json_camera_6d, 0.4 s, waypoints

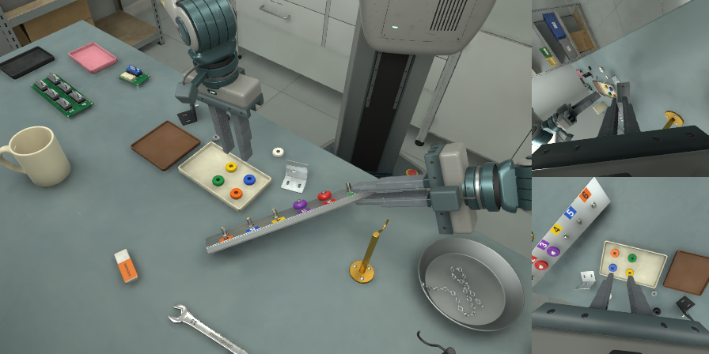R -55 -53 758, 12 65 75, -82 -36 44, 32. L 166 28 678, -79 7 61, 29 92 26, 11. Camera 617, 0 -65 -76
{"right": {"position": [-0.055, -0.053, 0.758], "rotation": [-0.560, 0.668, -0.491, -0.821, -0.364, 0.440], "gripper": 0.032}, "left": {"position": [0.166, 0.028, 0.678], "rotation": [0.547, -0.385, 0.743, 0.290, 0.920, 0.264], "gripper": 0.011}}

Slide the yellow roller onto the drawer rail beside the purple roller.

{"right": {"position": [-0.071, -0.047, 0.788], "rotation": [-0.628, 0.672, -0.393, -0.773, -0.483, 0.411], "gripper": 0.032}, "left": {"position": [0.166, 0.028, 0.678], "rotation": [0.545, -0.386, 0.744, 0.289, 0.920, 0.266], "gripper": 0.000}}
